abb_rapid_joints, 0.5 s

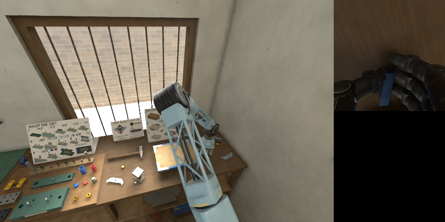R joints -14 53 -50 113 59 45 129, 610 -244 34, -1 0 -100, -94 35 0, 8, tips 0 -15 175, 30 11 176, 0 16 178, -30 13 177. Torso joints 479. Base. Head -12 33. Camera 27 185 870, 82 -18 -55, -21 -98 0
MoveAbsJ [-14.3,52.6,-50.2,112.9,58.7,45.1,129.0], vmax, fine, tool0;
g_MoveTo 8.0;
Set_thumb [0.0,-15.3,174.5];
Set_index [30.3,10.5,176.4];
Set_middle [0.0,16.0,178.1];
Set_ring [-30.3,13.0,177.3];
Set_torso [479.1];
Set_base [0.0,0.0,0.0];
Set_head [-12.1,33.5];

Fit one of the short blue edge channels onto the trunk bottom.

MoveAbsJ [-14.4,47.8,-51.0,112.3,52.3,46.9,119.6], vmax, fine, tool0;
g_MoveTo 0.0;
Set_thumb [0.0,-9.7,172.5];
Set_index [30.3,11.0,176.3];
Set_middle [0.0,9.2,175.9];
Set_ring [-30.3,10.5,176.2];
Set_base [0.1,0.0,0.0];
